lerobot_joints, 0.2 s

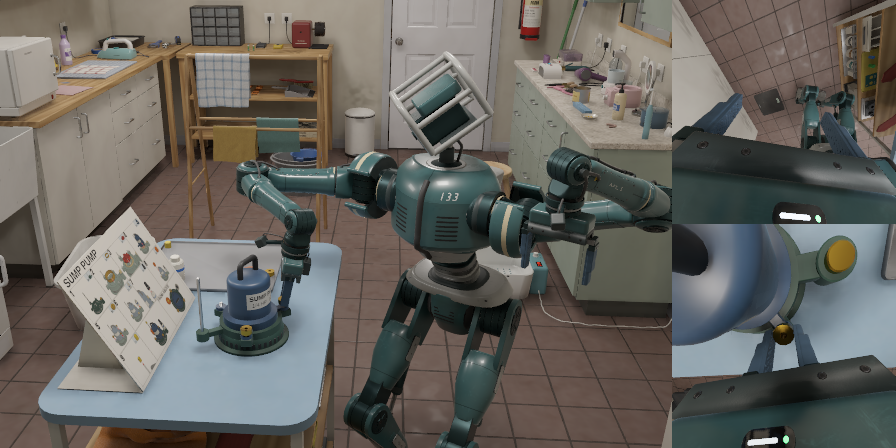R joints 97 54 -97 123 -98 93 -61, 402 -230 82, 13 -16 -98, -76 -64 1, 27. L joints 168 70 -135 103 119 -115 29, 331 402 319, 0 0 -100, 0 -100 0, 110. Torso joints 326. Base. Camera 1560 784 924, -74 -55 -39, -59 80 0
{"right_j1.pos": 96.5, "right_j2.pos": 54.0, "right_j3.pos": -96.6, "right_j4.pos": 122.9, "right_j5.pos": -97.8, "right_j6.pos": 92.8, "right_j7.pos": -61.5, "right_grip.pos": 24, "left_j1.pos": 168.2, "left_j2.pos": 70.3, "left_j3.pos": -135.4, "left_j4.pos": 102.6, "left_j5.pos": 118.5, "left_j6.pos": -114.8, "left_j7.pos": 28.8, "left_grip.pos": 100, "t1.pos": 325.8, "forward.pos": 0.0, "left.pos": 0.0, "turn_left.pos": 0.0}

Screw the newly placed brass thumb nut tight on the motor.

{"right_j1.pos": 97.7, "right_j2.pos": 51.9, "right_j3.pos": -97.5, "right_j4.pos": 120.6, "right_j5.pos": -95.3, "right_j6.pos": 94.5, "right_j7.pos": -47.6, "right_grip.pos": 38, "left_j1.pos": 168.3, "left_j2.pos": 70.0, "left_j3.pos": -135.3, "left_j4.pos": 102.3, "left_j5.pos": 118.8, "left_j6.pos": -115.0, "left_j7.pos": 28.7, "left_grip.pos": 100, "t1.pos": 323.2, "forward.pos": 0.0, "left.pos": 0.0, "turn_left.pos": 0.0}
